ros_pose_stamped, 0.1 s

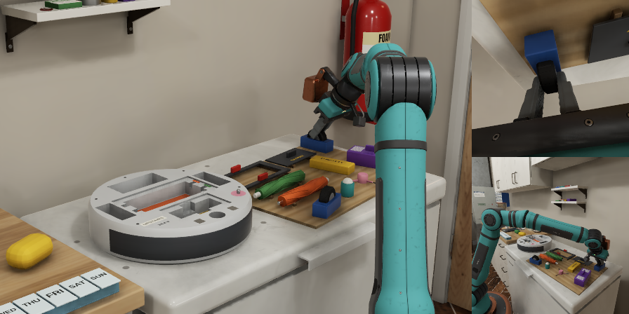R 708 -589 56, 57 1 -82, -3 100 0, 19. Camera -509 1039 684, 64 -69 -33, -73 -68 1
pose: {position: {x: 0.7076, y: -0.5887, z: 0.0558}, orientation: {x: -0.014, y: 0.954, z: 0.002, w: 0.301}}
gripper: {position: 0.0192}

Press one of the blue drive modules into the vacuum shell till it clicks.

pose: {position: {x: 0.7076, y: -0.5878, z: 0.0639}, orientation: {x: -0.014, y: 0.954, z: 0.002, w: 0.300}}
gripper: {position: 0.0002}
